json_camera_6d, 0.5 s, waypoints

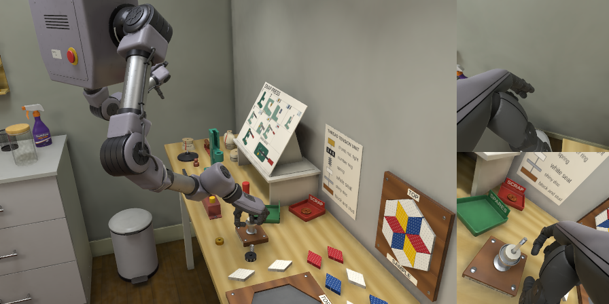R 75 236 1237, 4 91 40, 98 -11 14, 21, tips 16 21 108, 23 72 109, 5 43 68, -11 41 61, -27 38 55. L -363 -280 1898, 24 71 66, 78 26 -57, 96, tips 15 12 123, 26 -105 124, 5 -106 125, -16 -106 122, -40 -102 103. Camera 779, -4 -92 -40
{"right": {"position": [0.075, 0.236, 1.237], "rotation": [-0.167, -0.390, 0.906, 0.985, -0.107, 0.135], "gripper": 0.021, "thumb": [0.016, 0.021, 0.108], "index": [0.023, 0.072, 0.109], "middle": [0.005, 0.043, 0.068], "ring": [-0.011, 0.041, 0.061], "little": [-0.027, 0.038, 0.055]}, "left": {"position": [-0.363, -0.280, 1.898], "rotation": [0.576, -0.654, 0.490, 0.781, 0.264, -0.565], "gripper": 0.096, "thumb": [0.015, 0.012, 0.123], "index": [0.026, -0.105, 0.124], "middle": [0.005, -0.106, 0.125], "ring": [-0.016, -0.106, 0.122], "little": [-0.040, -0.102, 0.103]}}

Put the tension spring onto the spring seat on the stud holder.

{"right": {"position": [0.073, 0.291, 1.222], "rotation": [0.021, -0.396, 0.918, 0.999, -0.031, -0.036], "gripper": 0.021, "thumb": [0.016, 0.022, 0.108], "index": [0.023, 0.071, 0.109], "middle": [0.005, 0.044, 0.074], "ring": [-0.011, 0.040, 0.066], "little": [-0.027, 0.037, 0.059]}, "left": {"position": [-0.363, -0.281, 1.898], "rotation": [0.577, -0.654, 0.489, 0.781, 0.265, -0.566], "gripper": 0.096, "thumb": [0.015, 0.012, 0.123], "index": [0.026, -0.105, 0.124], "middle": [0.005, -0.106, 0.125], "ring": [-0.016, -0.106, 0.122], "little": [-0.040, -0.102, 0.103]}}
